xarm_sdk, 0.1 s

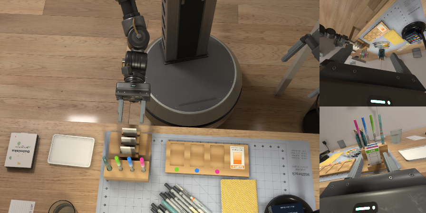R 428 -327 68, 97 -25 0, -25 -97 0, 58. L 498 127 320, 15 -56 -82, 96 27 0, 110. Camera 887 -320 1221, -39 7 -92, 20 98 -1
right.set_servo_cartesian([427.6, -327.4, 68.3, -41.7, -89.8, -152.9])
right.set_gripper_position(446)
left.set_servo_cartesian([497.6, 126.6, 319.9, 179.9, 35.4, 105.4])
left.set_gripper_position(850)

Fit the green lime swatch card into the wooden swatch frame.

right.set_servo_cartesian([427.7, -327.6, 68.1, -45.5, -89.8, -149.1])
left.set_servo_cartesian([497.8, 126.1, 320.2, 179.9, 34.9, 105.2])
